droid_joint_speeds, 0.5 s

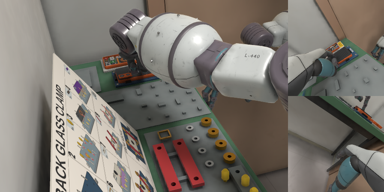R joints -16 13 -15 121 -6 -62 20, 350 -147 678, -9 -2 -100, 100 3 -9, 119, tips 21 -14 152, 30 130 154, 6 130 154. L joints 61 32 -67 91 77 -56 -32, 652 -15 877, 1 -4 -100, -21 98 -4, 0, tips 45 -96 117, 42 -143 147, 7 -50 80. Torso joints 554. Base. Camera 585 902 1407, 6 -84 -54, -99 1 -11

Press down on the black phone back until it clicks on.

[0.01, 0.00, 0.00, 0.01, 0.01, 0.00, 0.00, 0.00, 0.000, 0.000, 0.000, 0.000, 0.000, 0.000, 0.000, 0.000, 0.000, 0.00, 0.01, -0.04, -0.05, 0.02, 0.06, -0.06, 1.00, 0.000, 0.000, 0.000, -0.004, 0.003, 0.000, 0.000, 0.000, 0.000, -0.003, 0.000, 0.000, 0.002]
